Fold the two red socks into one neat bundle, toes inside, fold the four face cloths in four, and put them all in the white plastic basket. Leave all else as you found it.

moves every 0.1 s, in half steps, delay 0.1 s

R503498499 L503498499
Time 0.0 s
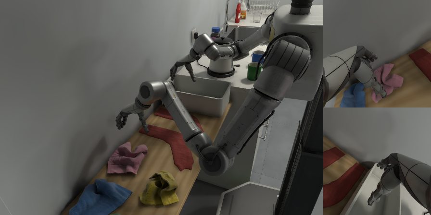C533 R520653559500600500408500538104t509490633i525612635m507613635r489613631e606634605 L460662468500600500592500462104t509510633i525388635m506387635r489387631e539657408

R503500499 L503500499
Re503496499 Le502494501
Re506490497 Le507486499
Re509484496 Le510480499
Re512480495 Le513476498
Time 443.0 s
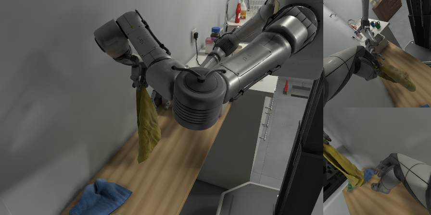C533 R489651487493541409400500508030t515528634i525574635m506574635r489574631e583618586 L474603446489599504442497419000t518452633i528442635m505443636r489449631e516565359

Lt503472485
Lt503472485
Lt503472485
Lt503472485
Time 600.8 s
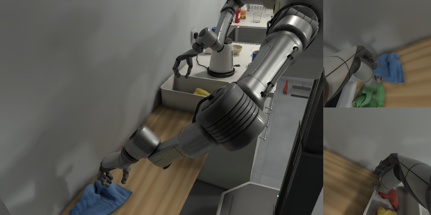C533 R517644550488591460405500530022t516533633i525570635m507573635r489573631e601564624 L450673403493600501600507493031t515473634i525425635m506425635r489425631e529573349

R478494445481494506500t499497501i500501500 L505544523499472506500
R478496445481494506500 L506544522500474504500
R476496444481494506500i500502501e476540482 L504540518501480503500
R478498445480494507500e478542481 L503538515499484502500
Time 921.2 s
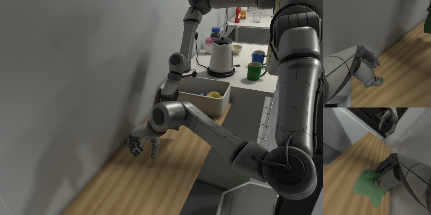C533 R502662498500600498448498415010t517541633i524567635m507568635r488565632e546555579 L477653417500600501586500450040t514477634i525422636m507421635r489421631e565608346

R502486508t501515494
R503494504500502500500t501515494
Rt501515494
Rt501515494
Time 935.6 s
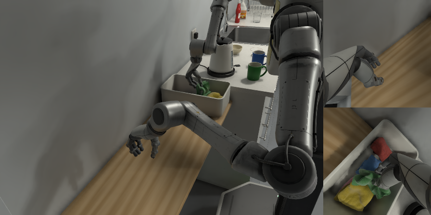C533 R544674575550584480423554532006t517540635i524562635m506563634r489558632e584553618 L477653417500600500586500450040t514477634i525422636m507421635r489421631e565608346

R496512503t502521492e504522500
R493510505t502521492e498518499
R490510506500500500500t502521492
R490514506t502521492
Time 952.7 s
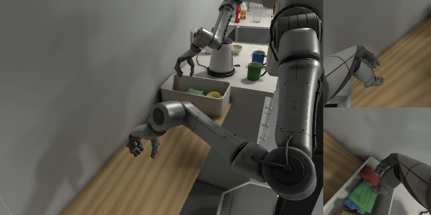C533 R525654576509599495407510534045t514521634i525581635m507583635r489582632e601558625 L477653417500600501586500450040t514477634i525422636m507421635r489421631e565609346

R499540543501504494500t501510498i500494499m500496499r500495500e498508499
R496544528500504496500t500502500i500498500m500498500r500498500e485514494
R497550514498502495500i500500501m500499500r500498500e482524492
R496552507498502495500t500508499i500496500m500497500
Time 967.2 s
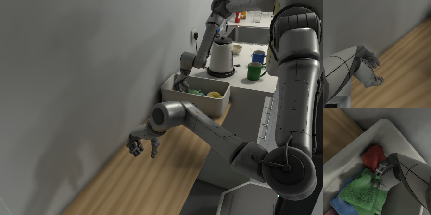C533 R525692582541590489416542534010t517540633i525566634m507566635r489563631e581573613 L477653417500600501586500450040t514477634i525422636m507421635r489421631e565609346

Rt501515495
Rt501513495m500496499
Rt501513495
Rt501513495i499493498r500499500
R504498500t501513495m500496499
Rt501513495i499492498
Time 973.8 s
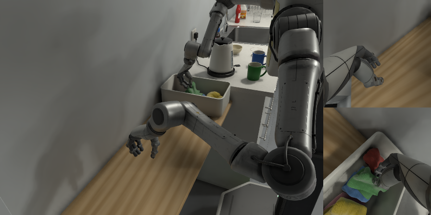C533 R531675579540591489416541534002t518544633i524562635m507562635r489557632e587561619 L477653417500600501586500450040t514477634i525422636m507421635r489421631e565609346

R515482494501500503500t501515494
R514482496500500504500t501515494
R514482496t501515494
R514482496500502504500t501515494
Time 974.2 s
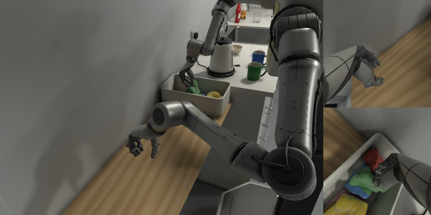C533 R533672578537592489415539535002t518544633i524562635m507562635r489557632e590559621 L477653417500600501586500450040t514477634i525422636m507421635r489421631e565609346

R514480496t501515494
R515482494501500503500t501515494
R515482494500500504500t501515494
R516482495500500504500t501515494
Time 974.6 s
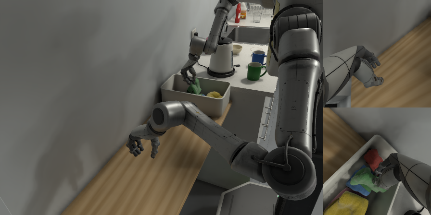C533 R535668577535593489414536536002t518544633i524562635m507562635r489557632e594558622 L477653417500600500586500450040t514477634i525422636m507421635r489421631e565609346

R516482495500500504500t501515494
R515482494502500505500t501515494
R515482494502500505500t501515494
R512480495500500504500t501515494
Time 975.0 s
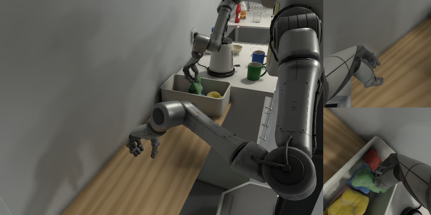C533 R538664576531594490413533536002t518544633i524562635m507562635r489557632e597557624 L477653417500600500586500450040t514477634i525422636m507421635r489421631e565609346

R508480498500502504500t501515494e505488503
R508480498500502504500t501515494
R508480498500500504500t501515494
R506478497500500504500t501515494
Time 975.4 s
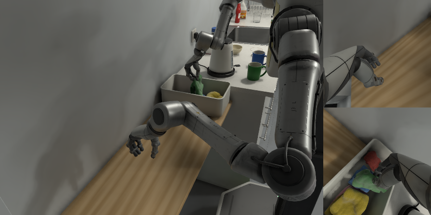C533 R539661575528595490412530537002t518544633i524562635m507562635r489557632e600555625 L477653417500600500586500450040t514477634i525422636m507421635r489421631e564609345

R505478498502500505500t501515494
R505478498t501515494
R505480498500500504500t501515494
R505480498500500504500t501515494
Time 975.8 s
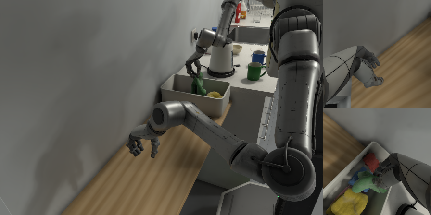C533 R540656575525596490411527537002t518544633i524562635m507562635r489557632e603553626 L477653417500600500586500450040t514477634i525422636m507421635r489421631e564609345

R505482498t501515494
R503486499501500503500t501515494
R502492501t501515494
Rt501515494
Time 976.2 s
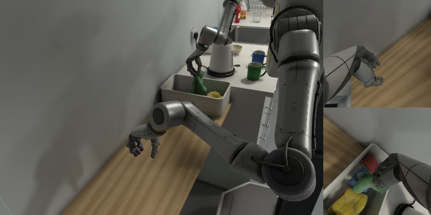C533 R540653575523597491410525537001t518544633i524562635m507562635r489557632e604552626 L477653417500600500586500450040t514477634i525422636m507421635r489421631e564609345

Rt501515494
Rt501515494
Rt501515494
Rt501515494
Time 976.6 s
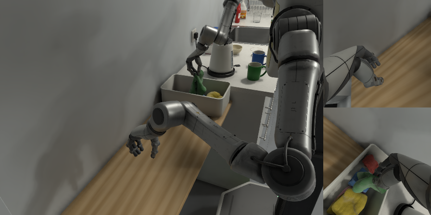C533 R540653575523597491410525537001t518545633i524562635m507562635r489557632e604552626 L477653417500600500586500450040t514477634i525422636m507421635r489421631e564609345

Rt501515494
Rt501515494
Rt501515494
Rt501515494
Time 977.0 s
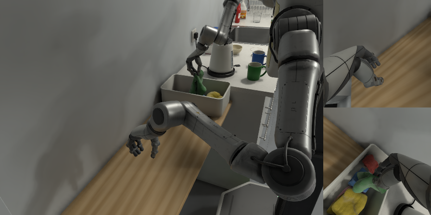C533 R540653575523597491410525537001t518545633i524562635m507562635r489557632e604552626 L477653417500600500586500450040t514477634i525422636m507421635r489421631e564609345

Rt501515494
Rt501515494
R503498499t501515494
Rt501515494
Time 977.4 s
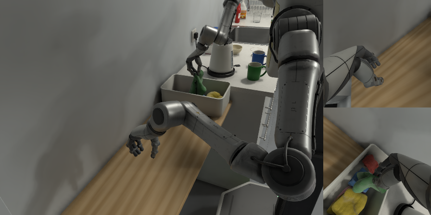C533 R540653575523597491410525537001t518545633i524562635m507562635r489557632e604552626 L477653417500600500586500450040t514477634i525422636m507421635r489421631e564609345

R505494496t501515494
R509490491497500496500t501515494
R515484485496500491500t501515494
R522480480496500486500t501515494
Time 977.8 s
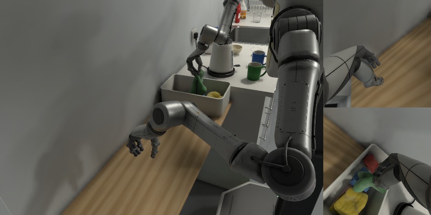C533 R541651573525596489411528537002t518544633i524562635m507562635r489557632e604550626 L477653417500600500586500450040t514477634i525422636m507421635r489421631e564609345

R527480476494500485500t501515494
R533486473494500483500t501515494
R538492473494500483500t501515494
R540498472494500483500t501515494
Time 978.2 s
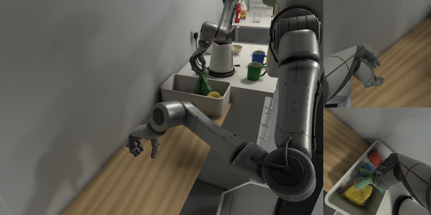C533 R548649567536592485415539535002t518544633i524562635m507562635r489557632e602547625 L477653417500600500586500450040t514477634i525422636m507421635r489421631e564609345

R539502474493500484500t501515494
R538504477494500485500t501515494e485494494
R533504482495500488500t501515494
R526502487498500492500t501515494
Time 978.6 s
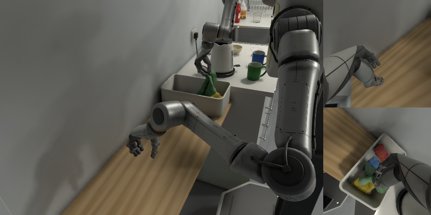C533 R556649562545587481419549533002t518544633i524562635m507562635r489557632e600546625 L477653417500600500586500450040t514477634i525422636m507421635r489421631e564609345

R518502492498500495500t501515494
R509500496t501515494m500495498
Rt501515494
Rt501515494
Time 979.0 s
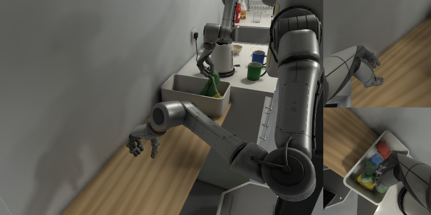C533 R558649561547586481421551533002t518544633i524562635m507562635r489557632e600546624 L477653417500600500586500450040t514477634i525422636m507421635r489421631e564609345

Rt501515494
Rt501515494
Rt501515494
Rt501515494
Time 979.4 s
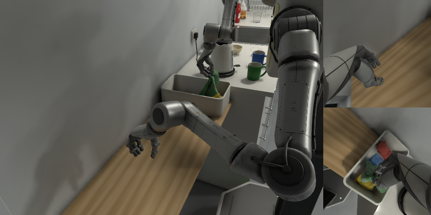C533 R558649561547586481421551533002t518544633i524562635m507562635r489557632e600546624 L477653417500600500586500450040t514477634i525422636m507421635r489421631e564609345

Rt501515494
Rt501515494
R500496500t501515494
R494488503499498502500t501515494
R484476509500496504500t501515494
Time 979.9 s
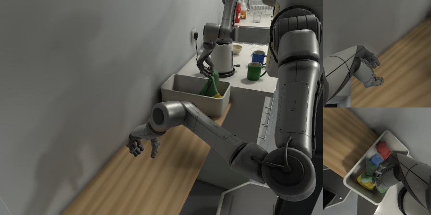C533 R557649561547586481420551533002t518544633i524562635m507562635r489557632e600545624 L477653417500600500586500450040t514477634i525422636m507421635r489421631e564609345

R473464512503496506500t501515494
R465458513504494509500t501515494
R461456513503490511500t501515494
R458458514503488511500t501515494
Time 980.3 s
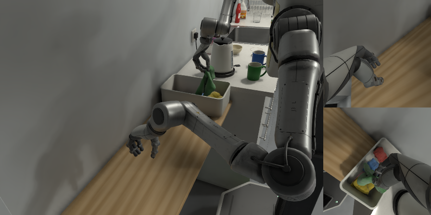C533 R550641564543589485416545530002t518544633i524562635m507562635r489557632e601540624 L477653417500600500586500450040t514477634i525422636m507421635r489421631e564609345

R460466510503486511500t501515494
R461476504502484513500t501515494e487484491
R457482490503480515500t501515494
R452486476503478515500t501515494
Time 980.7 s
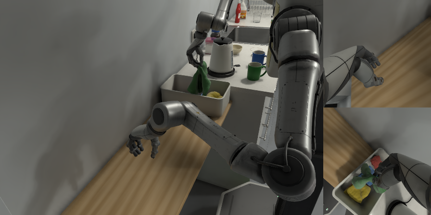C533 R540636565536593491409537520001t518544633i524562635m507562635r489557632e599536623 L477653417500600500586500450040t514477634i525422636m507421635r489421631e564610345

R448488462503476515500t501515494
R448490453501474514500t501515494
R451490448500472516500t501515494
R456492446500472516500t501515494
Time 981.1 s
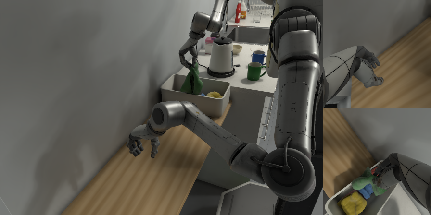C533 R528634556527596499404527503001t518544633i524562635m507562635r489557632e590538620 L476653417500600500586500450040t514477634i525422636m507421635r489421631e564610345

R465494447499472513500t501515494e460512482
R473496446499472511500t501515494e460510481
R478500449497474510500t501515494e463510480
R481504448497474510500t501515494
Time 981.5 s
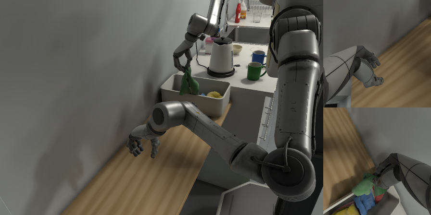C533 R521633545519598503403519484001t518545633i524562635m507562635r489557632e581541615 L477653417500600500586500450040t514477634i525422636m507421635r489421631e564609345

R482506449496472511500t501515494
R481510451496472511500t501515494
R481512451497472510500t501515494
R482512449495472509500t501514494
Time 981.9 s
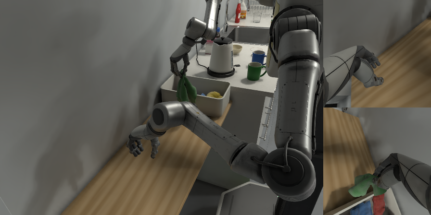C533 R516635535511599505408512464001t518545633i524562635m507562635r489557632e575545612 L477653417500600500586500450040t514477634i525422636m507421635r489421631e564609345

R482514449496472507500t501514494
R484516450496472507500t501514494e466516475
R484516450494472506500t501514494
R483516452495472504500t501514495
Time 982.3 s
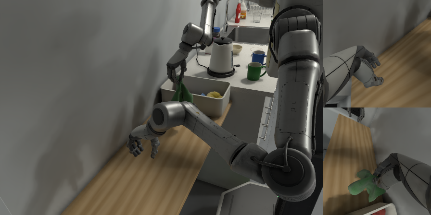C533 R511639524506600504416507446001t518545632i524562635m507562635r489557632e568549607 L477653417500600500586500450040t514477634i525422636m507421635r489421631e564609345

R483518452496474503500t501514495
R484522450498474504500t501514495
R486526451498474504500t501514494r500499500
R488530452496474503500t501514494m499494498
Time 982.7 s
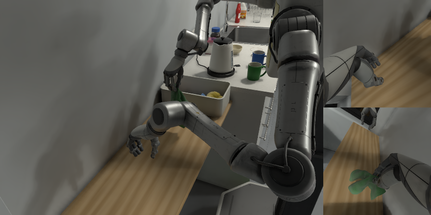C533 R507644513504600503428505430001t518545633i524562635m507562635r489557632e560552599 L477653417500600500586500450040t514477634i525422636m507421635r489421631e564609345

R490534451496476503500t501514494
R490538451496476503500t501514494
R491542450496476503500t501515494e463524450
R493542450496476503500t501515495e464522449
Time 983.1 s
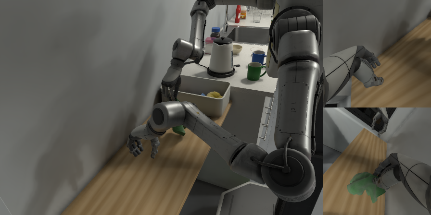C533 R504651504502600502440503420001t518545633i524562635m506561635r489556632e554555593 L477653417500600500586500450040t514477634i525422636m507421635r489421631e564609345

R495542454498478504500t501515495e470524451
R496536461498482504500t501515494i499488496e474518456
R499528472497486501500t501515494
R501520482497490501500t501515494m500494497r500499500
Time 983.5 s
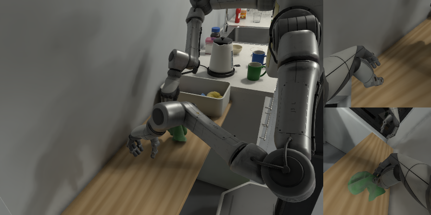C533 R503661494501600500454501411000t518545633i525562636m506561635r489556632e546560581 L477653417500600501586500450040t514477634i525422636m507421635r489421631e564610345

R500508491t501515493i498487495
Rt501515493
Rt501515493
Rt501516494
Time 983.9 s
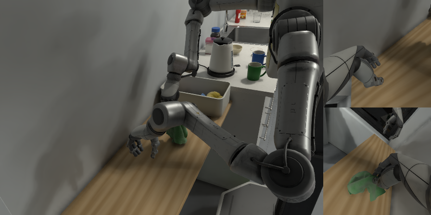C533 R502662493500600500456500410000t518545633i525562635m506561635r489555632e546561579 L477653417500600500586500450040t514477634i525422636m507421635r489421631e564610345

Rt501516494
Rt501516494
Rt501516494
R504496502t501515494
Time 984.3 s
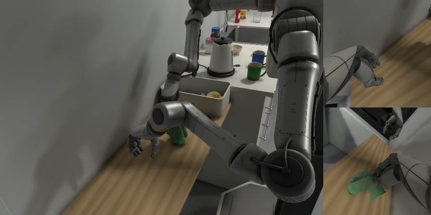C533 R502662493500600500456500410000t518545633i525562635m506561635r489555632e546561579 L477653417500600501586500450040t514477634i525422636m507421635r489421631e564610345

Rt501515494
Rt501515494
Rt501515494
Rt501515494
Rt501515494
Rt501515494
Rt501515494
R502502501t501515494
R502510501t501515494
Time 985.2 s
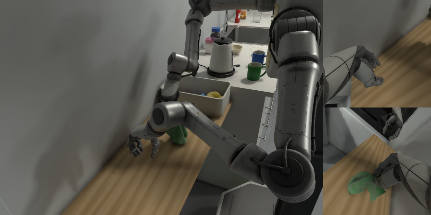C533 R502662493500600500456500410000t518545633i525562636m506561635r489555632e546561579 L477653417500600501586500450040t514477634i525422636m507421635r489421631e564610345

R501518498503500499500t501515494
R499526493t501515494
R499530490503500499500t501515494
R500534488504500500500t501515494
